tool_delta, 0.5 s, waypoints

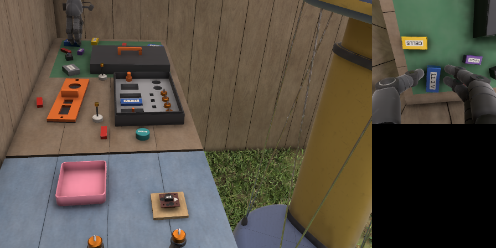R -462 572 1644, 1 100 1, 0 1 -100, 47, tips 0 -35 177, 15 34 178, -15 34 178. Base. Camera 1412, 4 52 85, 100 -7 0

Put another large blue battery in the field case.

R499500511500500500501t500500500i500500500m500500500 B500500500
